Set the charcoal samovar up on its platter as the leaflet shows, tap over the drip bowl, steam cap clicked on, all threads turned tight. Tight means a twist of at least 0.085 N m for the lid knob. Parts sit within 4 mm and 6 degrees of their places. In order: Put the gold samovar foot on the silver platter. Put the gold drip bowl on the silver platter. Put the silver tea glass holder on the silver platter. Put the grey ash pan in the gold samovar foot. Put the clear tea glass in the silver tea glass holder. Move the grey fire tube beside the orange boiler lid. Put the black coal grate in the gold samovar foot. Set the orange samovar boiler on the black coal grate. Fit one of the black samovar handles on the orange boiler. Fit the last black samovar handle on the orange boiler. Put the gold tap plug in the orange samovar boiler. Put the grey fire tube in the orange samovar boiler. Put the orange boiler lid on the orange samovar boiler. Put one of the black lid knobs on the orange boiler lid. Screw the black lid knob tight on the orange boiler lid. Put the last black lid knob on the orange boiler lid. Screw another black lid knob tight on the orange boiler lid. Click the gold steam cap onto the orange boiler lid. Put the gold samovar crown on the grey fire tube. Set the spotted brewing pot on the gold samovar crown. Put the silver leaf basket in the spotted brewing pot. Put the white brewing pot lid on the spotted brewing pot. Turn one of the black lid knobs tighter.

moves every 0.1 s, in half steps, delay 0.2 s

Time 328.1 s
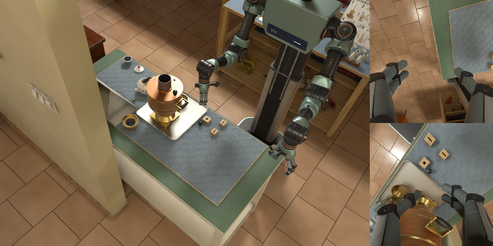C553 R537852558500600500507500400040t500471646i512528647m488528647e586816618 L616822438500600500445500583093t500555645i512445646m488446647e659781505

hold
hold
hold
hold
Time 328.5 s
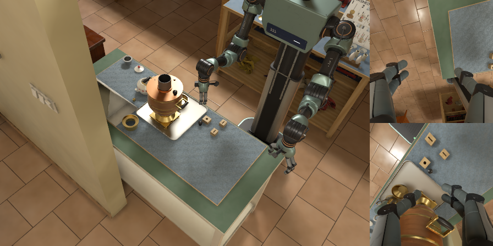C553 R536852560500600499507499400040t500471646i512528647m488528647e586816618 L615821441500600499445501583093t500555645i512445646m488446647e659781505

hold
hold
hold
R501524506
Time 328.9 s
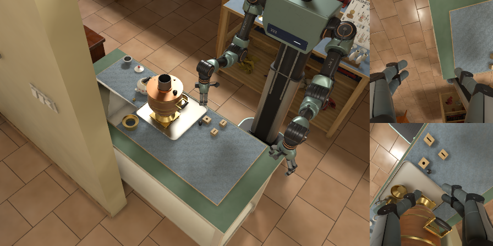C553 R536852558500600500507500400040t500471646i512528647m488528647e586816617 L616822439500600499444500583093t500555645i512445646m488446647e659781505

R503552506
R505570506
R505582507
R507588509
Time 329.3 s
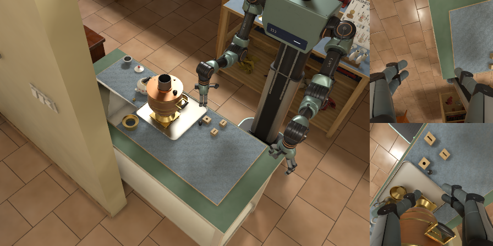C553 R536859559501600500507500400040t500471646i512528647m488528647e587817620 L615822440500600499444501583093t500555645i512445646m488446647e659781505

R505588509
R505582509
R505578509
R505560506
